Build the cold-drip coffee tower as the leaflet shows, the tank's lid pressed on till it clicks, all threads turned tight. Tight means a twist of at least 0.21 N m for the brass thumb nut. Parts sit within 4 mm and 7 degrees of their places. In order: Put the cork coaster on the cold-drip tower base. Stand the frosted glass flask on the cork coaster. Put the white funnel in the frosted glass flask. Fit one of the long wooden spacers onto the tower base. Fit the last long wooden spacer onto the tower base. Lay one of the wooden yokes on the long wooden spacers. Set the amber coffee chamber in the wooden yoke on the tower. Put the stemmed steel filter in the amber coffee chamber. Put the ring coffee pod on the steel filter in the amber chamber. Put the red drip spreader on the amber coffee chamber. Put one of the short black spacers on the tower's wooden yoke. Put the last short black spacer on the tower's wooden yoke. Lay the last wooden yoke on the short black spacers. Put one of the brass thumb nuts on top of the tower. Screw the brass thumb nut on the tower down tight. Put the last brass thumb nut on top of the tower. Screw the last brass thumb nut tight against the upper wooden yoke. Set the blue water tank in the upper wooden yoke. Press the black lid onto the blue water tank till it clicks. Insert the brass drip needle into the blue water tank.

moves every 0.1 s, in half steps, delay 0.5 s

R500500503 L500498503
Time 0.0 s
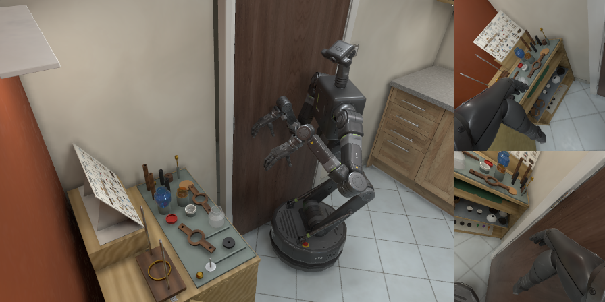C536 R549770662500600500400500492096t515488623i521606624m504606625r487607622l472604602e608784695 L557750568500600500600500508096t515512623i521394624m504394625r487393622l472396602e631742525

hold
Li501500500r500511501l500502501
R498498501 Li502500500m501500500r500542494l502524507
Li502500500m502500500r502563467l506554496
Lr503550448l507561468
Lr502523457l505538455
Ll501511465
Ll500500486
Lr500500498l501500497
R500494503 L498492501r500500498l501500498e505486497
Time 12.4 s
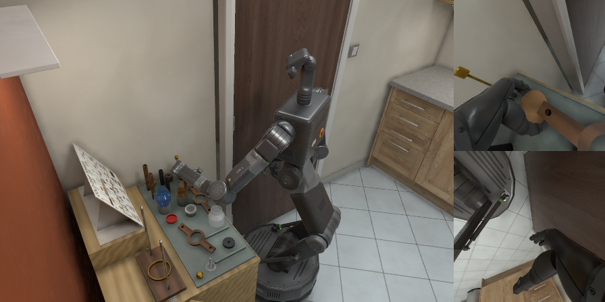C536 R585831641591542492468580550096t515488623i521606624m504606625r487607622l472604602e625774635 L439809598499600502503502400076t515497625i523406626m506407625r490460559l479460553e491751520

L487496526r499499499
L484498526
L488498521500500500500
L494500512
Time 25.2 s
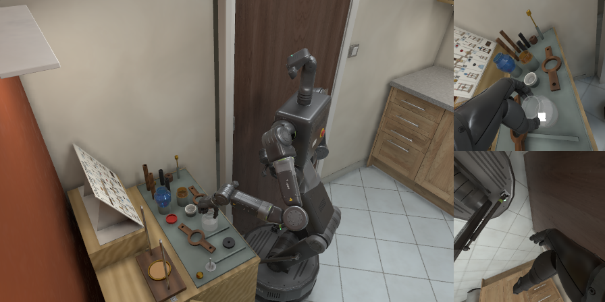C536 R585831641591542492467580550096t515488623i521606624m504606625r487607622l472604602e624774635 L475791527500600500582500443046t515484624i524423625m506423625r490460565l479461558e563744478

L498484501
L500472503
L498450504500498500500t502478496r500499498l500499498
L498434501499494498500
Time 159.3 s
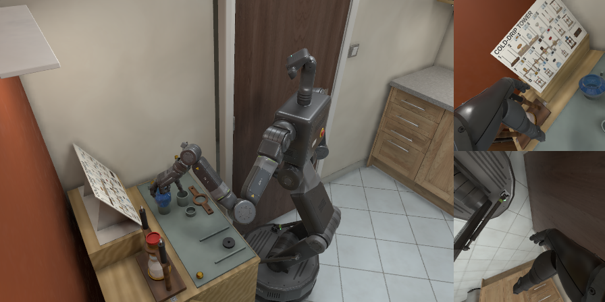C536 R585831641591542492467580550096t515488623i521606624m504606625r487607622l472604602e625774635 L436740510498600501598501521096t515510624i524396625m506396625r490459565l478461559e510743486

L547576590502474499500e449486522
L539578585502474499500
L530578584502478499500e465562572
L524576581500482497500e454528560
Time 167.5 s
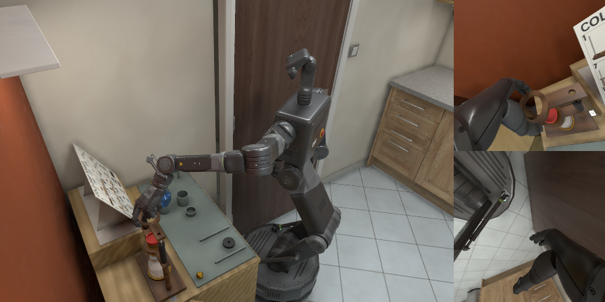C536 R585831641591542492467580550096t515488623i521606624m504606625r487607622l472604602e625774635 L425726462500600500572500570075t515497625i524407626m506407625r490458556l478458551e521665469

L500520503
L500520503i498512500m501514499r500499500
L500520503
L500520503
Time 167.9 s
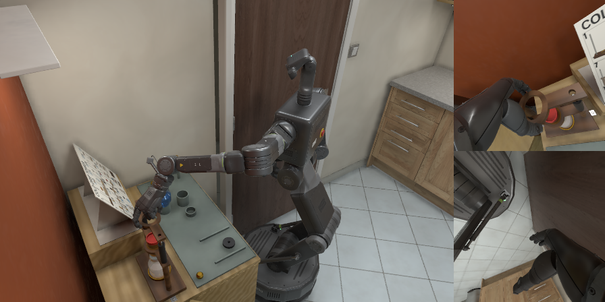C536 R585831641591542492467580550096t515488623i521606624m504606625r487607622l472604602e625774635 L426728462500600501571499570075t515497625i524407626m506407625r490458556l478458551e521665469

L501518504
L501516504
L500510503
hold
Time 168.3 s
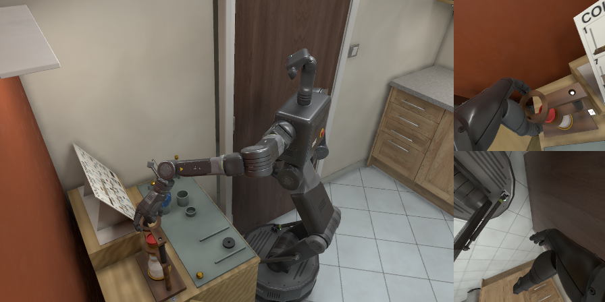C536 R585831641591542492467580550096t515488623i521606624m504606625r487607622l472604602e625774635 L426732462500600502571499570075t515497625i523407626m506407625r490458556l478458551e520666469

hold
hold
L498498504t500486500i499506501m500507500
L498496504t499500500i500501500m500501500
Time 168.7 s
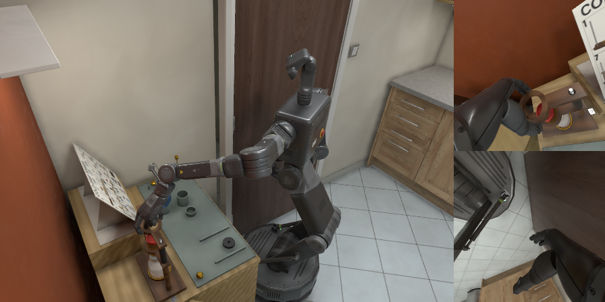C536 R585831641591542492467580550096t515488623i521606624m504606625r487607622l472604602e625774635 L426736462500600502571499570075t515497625i523407626m506407625r490457556l478458551e520667469

Lt500501500i500499500m500499500
L500494503t500501500i500498500m500499500
L500486503t500501500i500498500m500498500
L500474503t500502500i500497500m500497500
L501458504t500508500i500495500m500493500r500500503l501502502
L503448510i500495500m500494500r500501504l500501502
L505450531500506500500r500502507l501502506
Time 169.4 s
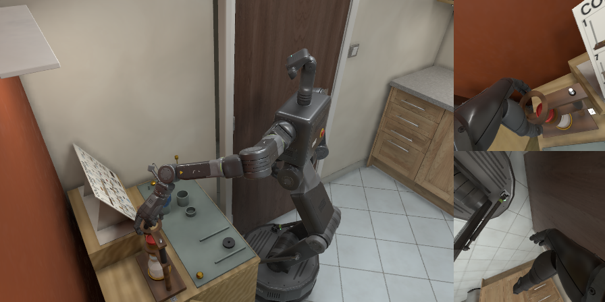C536 R585831641591542492467580550096t515488623i521606624m504606625r487607622l472604602e624774635 L425736462500600502571499570079t515499624i523406626m506406626r490457556l478458551e519667469

L511462556499512498500t500497500i500502500m500503500r500502508l500502507
L518478583500520500500t500490500i500509500m500509500
L524488606500526500500t500489500i500510500m500511500l500500503
L526494619500528500500t500490500i500509500m500511500
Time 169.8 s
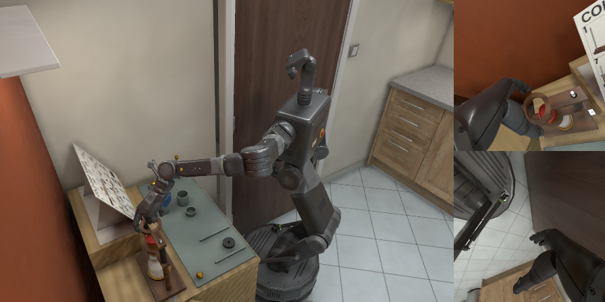C536 R585831641591542492467580550096t515488623i521606624m504606625r487607622l472604602e624774635 L426731462500600502571499570090t515505625i524400626m506400626r490457558l479459552e520666469

L527496623500528500500t500489500i500510500m500512500e502490503
L525496622500528500500t500489500i500510500m500512500e495496503
L525496617500528500500i500509500m500505500e491500504
L524498606502526499500t500498500i500503500m500504500
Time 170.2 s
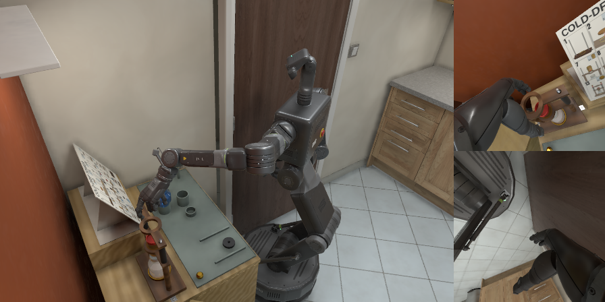C536 R585831641591542492467580550096t515488623i521606624m504606625r487607622l472604602e625774635 L428725473500600502578499563080t515500625i524405626m506405626r490460566l478461559e523663469

L521498591502522499500t500502500m500501500
L515496566502516499500t500496499i500503499m500505499r500500499l500500499
L509498543500510500500t500499500i500502500m500501500l501500500
L503498522t500497500i500503500m500502500
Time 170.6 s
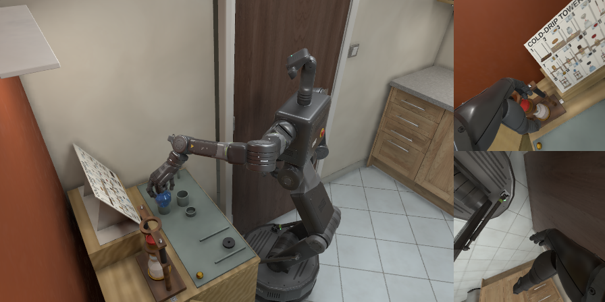C536 R585831641591542492467580550096t515488623i521606624m504606625r487607622l472604602e624774635 L433724496500600501588500547054t515487625i523418626m506419626r490460566l479461560e524661470

L500498510t500501500i500499500m500498500
Lm500499500
Li500499500
hold
